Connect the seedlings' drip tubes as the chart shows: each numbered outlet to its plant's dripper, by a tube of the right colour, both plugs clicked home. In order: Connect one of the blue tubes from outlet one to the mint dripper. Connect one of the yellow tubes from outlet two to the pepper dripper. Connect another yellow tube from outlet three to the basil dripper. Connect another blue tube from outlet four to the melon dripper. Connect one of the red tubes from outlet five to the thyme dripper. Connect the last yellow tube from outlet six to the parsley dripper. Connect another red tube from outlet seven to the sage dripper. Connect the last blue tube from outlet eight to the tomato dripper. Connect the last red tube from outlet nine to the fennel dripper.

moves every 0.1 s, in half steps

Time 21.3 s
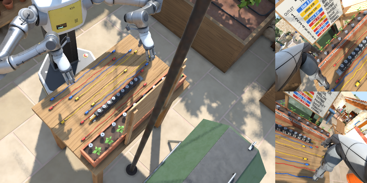C561 R443865468500600500554500416103t509490633i525612635m507613635r489613631e354835451 L554861512500600500446500584104t509510633i525388635m506387635r489387631e570850608

R497498501 L497498501
R497496501 L499494502
R499486502e503490499 L499484502e500490496
R499472502e503474499 L499472502e499474497
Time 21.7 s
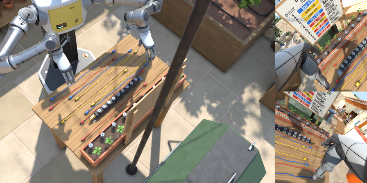C561 R443863468500600500554500416103t509490633i525612635m507613635r489613631e354834451 L554859512500600500446500584104t509510633i525388635m506387635r489387631e570849608

R498460504e500462500 L497460503e499462497
R497452503e502458501 L497450503e501458494
R497450501e503460499 L497450501e501460492
R498452499e503460499 L497454501e500460496
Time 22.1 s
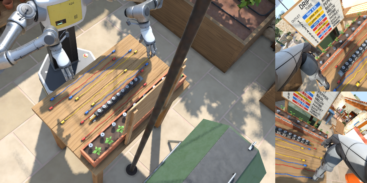C561 R443853468500600500554500416103t509490633i525612635m507613635r489613631e354824451 L554849512500600500446500584104t509510633i525388635m506387635r489387631e570839608

R499454502e500458500 L499454502e499458497
R499462502e500464500 L499460502e499464497
R499462502e501466498 L497462501e500466496
R497456501e501462498 L497456501e500460496
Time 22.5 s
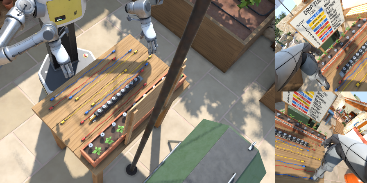C561 R443844468500600500554500416103t509490633i525612635m507613635r489613631e354815451 L554840512500600500446500584104t509510633i525388635m506387635r489387631e570830608

R497452501e500458500 L497452503e500458496
R497460503e500462500 L497458503e500464496
R498462504e503466499 L499462502e499466497
R499456502e503460499 L499456502e499458497
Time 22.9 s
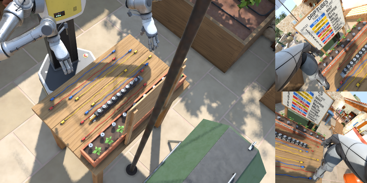C561 R443835468500600500554500416103t509490633i525612635m507613635r489613631e354806451 L554831512500600500446500584104t509510633i525388635m506387635r489387631e570821608

R499454502e500458500 L499454502e499458497
R497460501e500462500 L497460501e500464496
R497472501e498470499 L497472501e500470500
R497486501 L497484501
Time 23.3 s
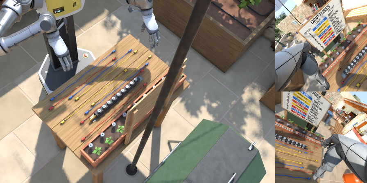C561 R443828468500600500554500416103t509490633i525612635m507613635r489613631e354798451 L554823512500600500446500584104t509510633i525388635m506387635r489387631e570813608

hold
hold
hold
hold
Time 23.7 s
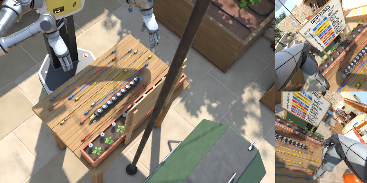C561 R443828468500600500554500416103t509490633i525612635m507613635r489613631e354797451 L554823512500600500446500584104t509510633i525388635m506387635r489387631e570812608

hold
L497498503 B499498507
B498494522
B496488538
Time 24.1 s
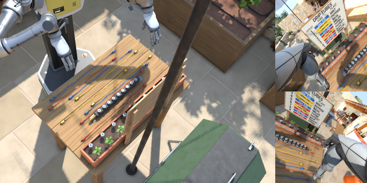C561 R447828469500600500558500418103t509490633i525612635m507613635r489613631e357797449 L556823518500600500442500582104t509510633i525388635m506387635r489387631e568812613

B495484551
B495483558
B495483557
B495485548
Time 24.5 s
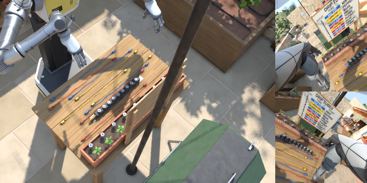C561 R459828475500600500570500429103t509490633i525612635m507613635r489613631e374797440 L559823541500600500430500571104t509510633i525388635m506387635r489387631e556812636

B496490535
B498496517
hold
hold
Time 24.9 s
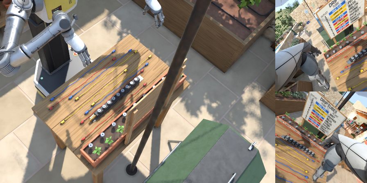C561 R463828477500600500574500432103t509490633i525612635m507613635r489613631e381797437 L559823547500600500427500568104t509510633i525388635m506387635r489387631e550812644

L499498502
hold
hold
hold
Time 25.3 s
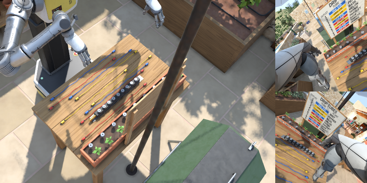C561 R463828477500600500573500432103t509490633i525612635m507613635r489613631e381797437 L559823547500600500427500568104t509510633i525388635m506387635r489387631e550812644

hold
hold
hold
R499502506503500499500
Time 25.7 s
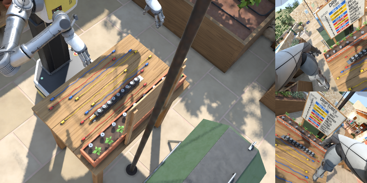C561 R463828477500600500573500432103t509490633i525612635m507613635r489613631e381797437 L560823547500600500427500568104t509510633i525388635m506387635r489387631e550812644

R500506515510498498500
R503510528517496497500e496506500
R505514537526496496500e492508499
R508516547535498496500e496514500
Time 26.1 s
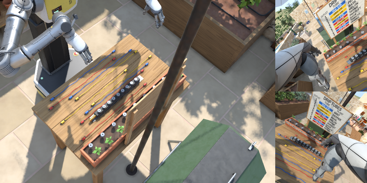C561 R465831484502599516575509435103t509490633i525612635m507613635r489613631e381799437 L560823547500600500427500568104t509510633i525388635m506387635r489387631e550812644

R509516559542498494500e492518499
R510512570551500494500e492522499
R512504577560504494500e489520500
R513494580569508493500e483526499
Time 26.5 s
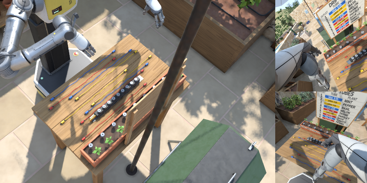C561 R468833501506585552575531441103t509490633i525612635m506613635r489613631e379802437 L559823547500600500427500568104t509510633i525388635m506387635r489387631e551812644

R516478582579514494500e481530498
R521460575588520495500e480532500
R529446559593526497500e476532500
R540432538600534501500e479536502
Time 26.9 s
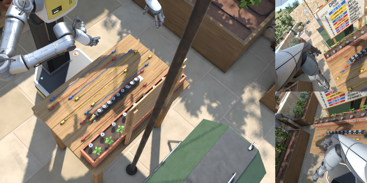C561 R474821517519537591567562461103t509490633i525612635m506613635r489613631e376807437 L559823547500600500427500568104t509510633i525388635m506387635r489387631e550812644

R551424507605544505500e475536502
R561422470610552507500e472540503
R567430433611558510500e476540505
R569450404609560511500e481542504
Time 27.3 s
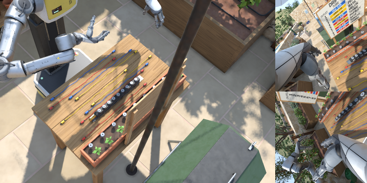C561 R490803508554467578553585499103t509490633i525612635m506613635r489613631e371814438 L559823547500600500427500568104t509510633i525388635m506387635r489387631e550812644

R564470386603562510500e481538504
R550496378596564510500
R535516376594566509500
R522536372594566509500
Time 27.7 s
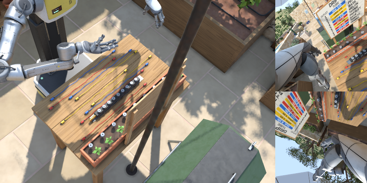C561 R502802479579440509554577534103t509490633i525612635m506613635r489613631e368820439 L559823547500600500427500568104t509510633i525388635m506387635r489387631e550812644

R508552368599566509500
R496568371606566508500e505524502
R480580382606564503500e512518503
R466588395602566497500e510522502
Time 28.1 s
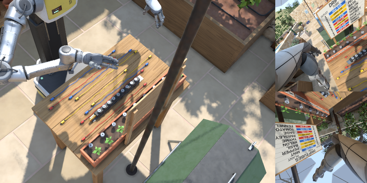C561 R500818449568467434573545552103t509490633i525612635m506613635r489613631e368825439 L559823547500600500427500568104t509510633i525388635m506387635r489387631e550812644

R452596411595568494500e514520502
R441602426587568491500e516518503
R434598442577568488500e512522503
R427594457567566488500e514520504
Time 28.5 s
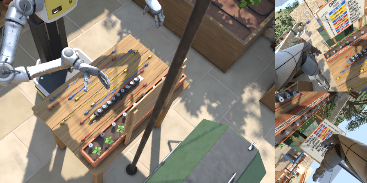C561 R486842432525516405596512527103t509490633i525612635m506613635r489613631e369829440 L559823547500600500427500568104t509510633i525388635m506387635r489387631e550812644

R425588471555564489500e512518503
R426578485546562490500e514514502
R427566492537558490500e514510502
R434554497528552491500e512512503
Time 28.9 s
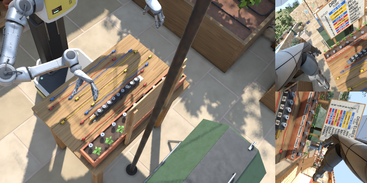C561 R469860428487546412599501486103t509490633i525612635m506613635r489613631e370832441 L559823547500600500427500568104t509510633i525388635m506387635r489387631e550812644

R441544500521548492500e512516503
R446536503516542494500e512514503
R456528505512534497500e511506500
R466518507508526497500e509504500
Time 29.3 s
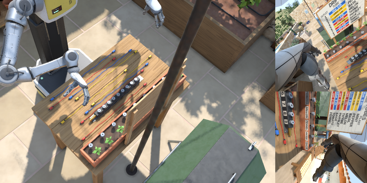C561 R457867429466556424591500459103t509490633i525612635m506613635r489613631e371834441 L559823547500600500427500568104t509510633i525388635m506387635r489387631e550812644

R476510505505518498500e506506501
R483506503503510499500e504504502
hold
R497498501500502500500
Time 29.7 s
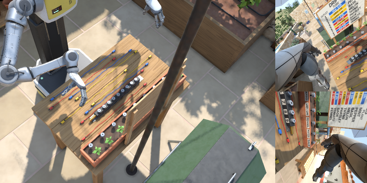C561 R455869430462558427589500454103t509490633i525612635m506613635r489613631e371835441 L559823547500600500427500568104t509510633i525388635m506387635r489387631e550812644

hold
hold
hold
hold
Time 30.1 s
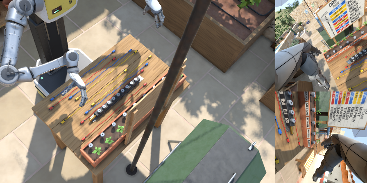C561 R455869429462558428588500453103t509490633i525612635m506613635r489613631e372835441 L559823547500600500427500568104t509510633i525388635m506387635r489387631e550812644

R497498503
hold
hold
R497498501
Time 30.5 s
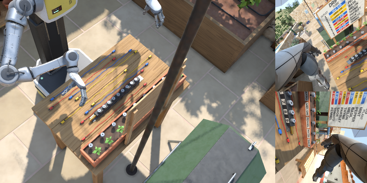C561 R455869430462558428588500453103t509490633i525612635m506613635r489613631e372835441 L559823547500600500427500568104t509510633i525388635m506387635r489387631e550812644

hold
hold
Lm500501500
Li498500500m499513501r500507501
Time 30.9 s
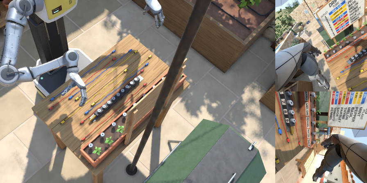C561 R455869430462558428588500453103t509490633i525612635m506613635r489613631e372835441 L559823547500600500427500568104t509510633i525388635m506388635r489387631e550812644

Li495500500m499546486r499535497
Li493500500m499557464r499565471
Li494500500m501545452r500556448
Li498500500m501519465r500529447
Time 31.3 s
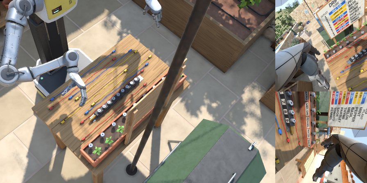C561 R455869430462558428588500453103t509490633i525612635m506613635r489613631e372835441 L559823547500600500427500568075t509510633i518388635m506450593r488455591e550812644

Li498500500m501505485
Li499500500m500502492r501501490
Lm500501494r501500497
Rm500499500
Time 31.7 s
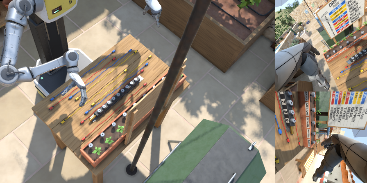C561 R455869430462558428588500453103t509490633i525612635m506613635r489613631e372835441 L559823547500600500427500568073t509510633i516388634m506453581r489457572e550812644

Ri498500500m499487501r500493501
Ri495500500m499454486r499465497
Ri493500500m499443464r499435471
Ri494500499m501455452r500444448
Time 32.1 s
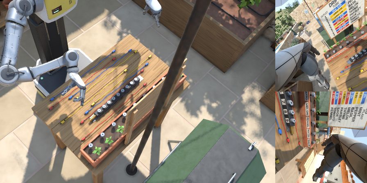C561 R455869430462558428588500453079t509490633i519612635m505558610r489558615e372835441 L559823547500600500427500568073t509510633i516388634m506453580r489457571e550812644

Ri497500500m501480465r500471447
Ri498502499m501495485r501494474
Rm500498493r501499493
Rm500500494r501500496
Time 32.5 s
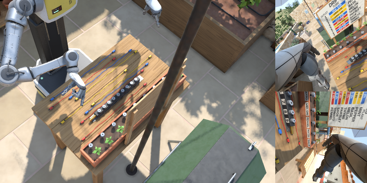C561 R455869430462558428588500453073t509490633i516612634m506547583r489543575e372835441 L559823547500600500427500568073t509510633i516388634m506453580r489457571e550812644

hold
hold
R500504496t500503501i500494502 L499512493500502500500t501497501i500501501
R504512486t501506501i500491502 L499530482500506500500t501494501i500504501
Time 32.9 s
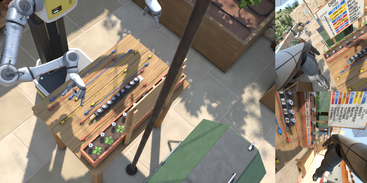C561 R455870429462558428588500453071t509491633i516609635m506547580r490543572e372835441 L560825546500600500427500569071t509509633i516389635m506453580r489457571e551813644

R509524475t501509501i500488501 L501552468500510500500t502491501i500507501
R512532468t502510500i500489500 L502570455500512500500t502490500i500509501
R513538462t502509500i500491499 L502584446498514499500t502491500i500510500
R513540460t502509498i500491495 L501588444498514499500t502491498i500510499
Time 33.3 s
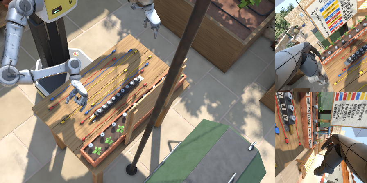C561 R458877421461557428588501453050t511504634i516594635m506547580r490543572e372837442 L561842535499600500434499575053t511496634i517401636m506453580r489457571e551822638

R514540463t502509495i500491492 L502590446498516499500t502491495i500510495
R514538463t502510492i500491490e510508502 L502590446498516499500t503490492i500510492
R513538460t502509490i500491492e510508502 L502590446498516499500t503490490i500510490
R515538461t502509493i501491496e512510503 L502588446499516497500t502490493i500509493
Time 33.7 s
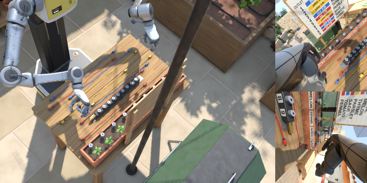C561 R461886412461557428588501453031t514517624i516581624m506547580r490543572e374839443 L562861523499600501444499583032t514482624i517416626m506453580r489457571e549835631

R514536464t502510496i501490499 L503582449499514497500t502491496i501509496
R513534466i501490500 L504578451498514499500t501493499i501510499
R512534468t501505500i501495500 L503576453496516498500i501505500
R511532470498498499500t501504500i501496500 L502572455496516498500t500497500i500505500
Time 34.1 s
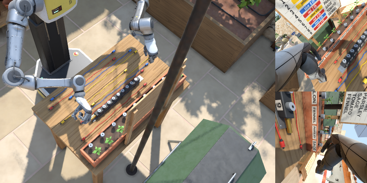C561 R465894404461557428588500453017t516525622i518572624m506547580r490543572e376842444 L563879512500600501454499589019t516475622i518426624m506453580r489457571e546844623

R511530470t501505500i500498500 L502572455498514499500t501497500
R512532468 L502572455498514499500t499504500i500503500
R512532468t500501500i500499500 L502572455498516499500t500497499i501508498m500500499r500500499
R512530468t500503499i501495498m500500499r500500499 L504570456498516499500t500498500i500501500m500499501r499500500
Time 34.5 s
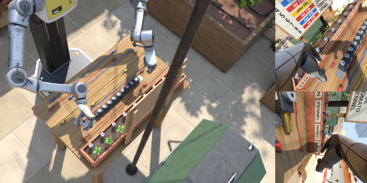C561 R468902397461557427588500453013t516529622i518570624m507547580r490543572e380845445 L563895502499600501465499594015t516474622i518431623m507454579r489457571e543850614

R513530471t500501500i500499500m500500501r499500500 L503568458498514499500t500497500i500501500m500499501r499500500
R511526474t500502500i500498500m500500501e524508504 L502562461496512498500t500498501i499497501r500500501
R506518481i499502501 L502548470496510498500t500498500
R505512489r501500500 L502530481498508499500i500499500
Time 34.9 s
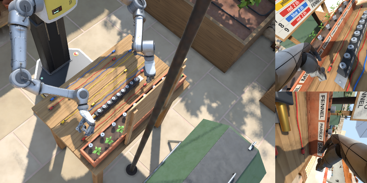C561 R470907391461557427588500453010t517531622i518569624m507547580r489543571e384847446 L564908494500600500474500596014t516471622i518429624m507453580r489457572e540855606

R502504496r501500500 L501512494
hold
hold
hold
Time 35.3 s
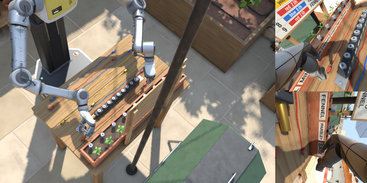C561 R470908391462557427589500454010t517532622i518570624m507547580r490543571e384848446 L564909493500600500474500597014t516470622i518429624m507453580r489457572e539855604

hold
hold
hold
L498496504
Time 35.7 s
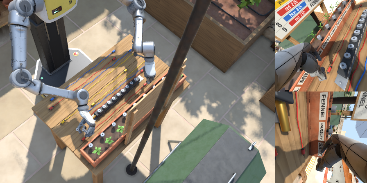C561 R470908391462557427589500454010t517532622i518570624m507547580r490543571e384848446 L564909493500600500474500597014t516470622i518429624m507453580r489457572e539855604

hold
hold
hold
L497510501
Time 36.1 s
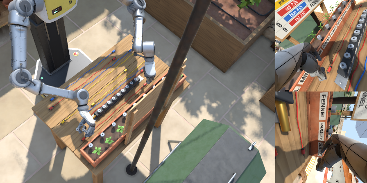C561 R470908391462557427589500454010t517532622i518570624m507547580r490543571e384848446 L565909493500600500474500597014t516470622i518429624m507453580r489457572e539855605

L497524501
L499542502
L499556502
L499560502e483520484
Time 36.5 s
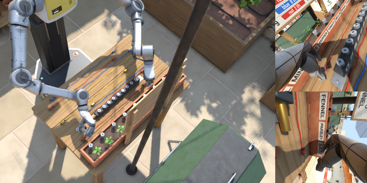C561 R470908391462557427589500454010t517532622i518570624m507547580r490543571e384848446 L564919493500600500474500597014t516470622i518428624m507453580r489457572e537859603

L499552502e485516485
L499540502e487514485
L497528501e488512488
L499516502e491508490
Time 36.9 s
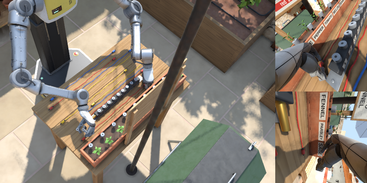C561 R470908391462557427589500454010t517532622i518570624m507547580r490543571e384848446 L564928493500600500474500597013t516470622i518429624m507453580r489457572e534862601

L498508504e495504491
L498504504e499502493
Le499500493
hold
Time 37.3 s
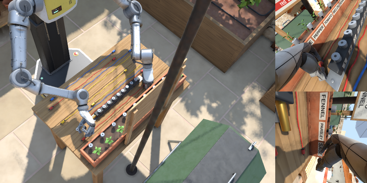C561 R470908391462557427589500454010t517532622i518570624m507547580r490543571e384848446 L564928493500600500474500597013t516470622i518429623m507453580r489457572e534862601

Li499499501
Lt500499500i499500501
Lt501495500i500504501
hold
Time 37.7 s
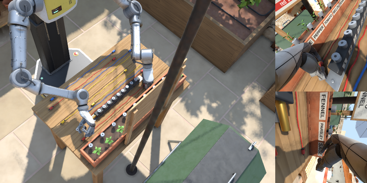C561 R470908391462557427589500454010t517532622i518570624m507547580r490543571e384848446 L564928493500600499474501597010t517468622i518430623m507453580r489457572e534862601

Lt501495500
Lt501496500i501505500
Lt501496500
Lt501496500i500502500
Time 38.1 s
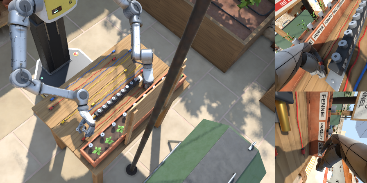C561 R470908391462557427589500454010t517532622i518570624m507547580r490543571e384848446 L564928493500600499474501597004t517463622i519433623m507453580r489457572e534862601

Lt501491497i501508497m500500499r500500498
Lt502481492i503518491m500500496r500500497
Lt502475487i505525485r500500497
Lt502476488m500500497r500500497
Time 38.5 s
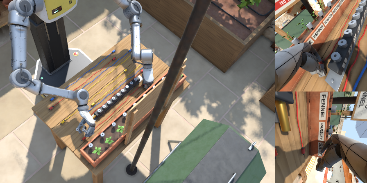C561 R470908391462557427589500454010t517532622i518570624m507547580r490543571e384848446 L564928493500600500474500597000t518460621i519437621m507453576r489457569e534863601

Lt503475488i505523487m500500497r500500497
Lt502475489m500500497r500500497
Lt502475489m500500497r500500497
Lt503475489m500500497r500499497
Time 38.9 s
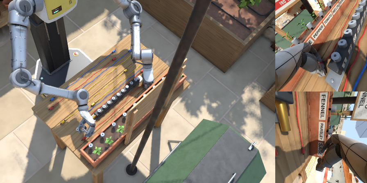C561 R470908391462557427589500454010t517532622i518570624m507547580r490543571e384848446 L564928493500600500474500597000t518460621i519437621m507453573r489456565e534862601

Lt503475488m500500497r500499497
Lt503475488m500500497r500499497
L499494502t503475488m500500497
L499486502t503475488m500499498r500499498
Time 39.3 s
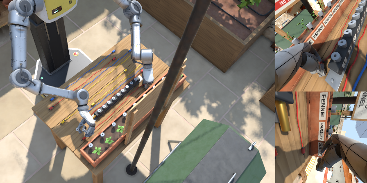C561 R470908391462557427589500454010t517532622i518570624m507547580r490543571e384848446 L564928493500600500474500597000t518459621i519437622m507453569r489455561e534862601

L499476502t503475488m500499498
L499468502t503475488r500498499
L499466502500498500500t503475488
L497466501t503475488
